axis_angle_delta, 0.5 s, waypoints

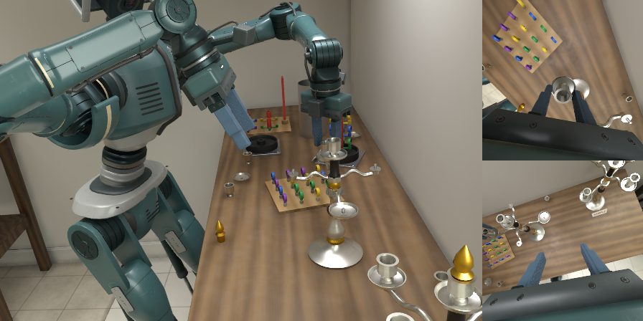R 435 -254 1183, 42 12 -90, 27 -96 0, 68. L 489 93 1022, 0 1 -100, 91 -42 0, 39. Base. Camera 708 -873 1439, -38 83 -41, 92 37 -10

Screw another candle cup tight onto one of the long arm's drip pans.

right position: 0.0 0.0 0.0
left position: 0.0 0.0 0.0; rotation: 0.11 -0.29 -0.95 0.1; gripper: 0.0
